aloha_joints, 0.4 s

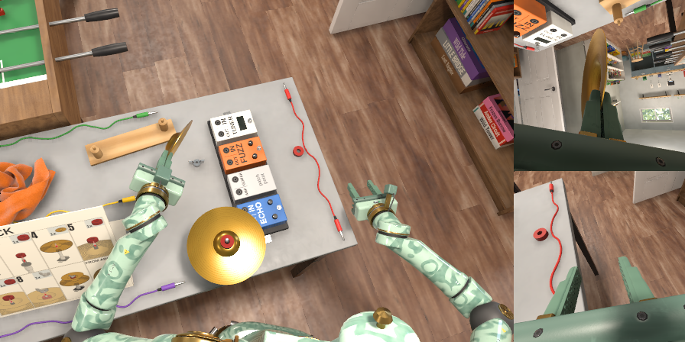R joints 49 35 -68 99 24 -56 -110, 589 -110 74, 77 28 -57, 34 -94 1, 50. L joints -4 50 18 130 50 -67 25, 498 421 248, 91 6 -42, 10 94 34, 1. Torso joints 336. Base. Camera 117 215 1204, 38 -2 -93, 17 -98 8
[-0.065, 0.877, 0.309, 2.271, 0.867, -1.172, 0.431, 0.01, 0.861, 0.609, -1.187, 1.736, 0.414, -0.981, -1.918, 0.45, 0.336, 0.000, 0.000, 0.000]

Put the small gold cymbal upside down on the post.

[-0.217, 1.004, 0.660, 2.315, 1.647, -1.392, 0.830, 0.00, 0.861, 0.609, -1.187, 1.737, 0.414, -0.983, -1.917, 0.45, 0.336, 0.000, 0.000, 0.000]
